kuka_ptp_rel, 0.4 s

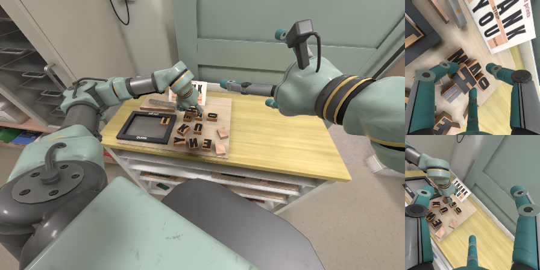R joints 115 28 -89 142 58 -70 -160, 413 81 379, 60 74 -29, 78 -63 0, 142, tips 0 -82 147, 71 41 147, -71 41 147. L joints 67 60 -65 120 -163 110 36, 529 345 109, 48 15 -86, 82 27 51, 58, tips 0 37 147, 33 -18 147, -33 -18 147. Torso joints 315. Base. Camera 92 40 544, 55 32 -77, 50 -87 0

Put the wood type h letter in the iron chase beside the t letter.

L: PTP_REL {A1 10.36, A2 1.82, A3 -13.72, A4 0.14, A5 -0.64, A6 4.49, A7 16.01}
L: GRIP(43.4)
L: SET_index({index_x -1.5, index_y -0.4, index_z 1.0})
L: SET_middle({middle_x 1.0, middle_y 0.0, middle_z 0.0})
